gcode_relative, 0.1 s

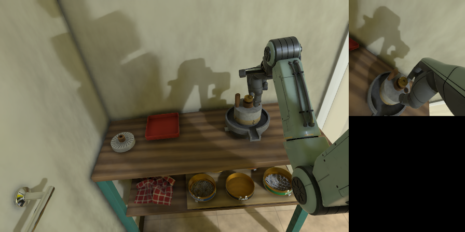R 418 -390 163, 0 0 -100, 60 -80 0, 23, tips 19 28 149, 19 87 151, 8 52 89, -13 48 79. Base. Camera 190 276 647, 55 -56 -62, -78 -61 -14

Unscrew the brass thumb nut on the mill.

G91 G1 X4.7 Y3.1 Z0.0 A0.0 B0.0 C0.0 S19.2
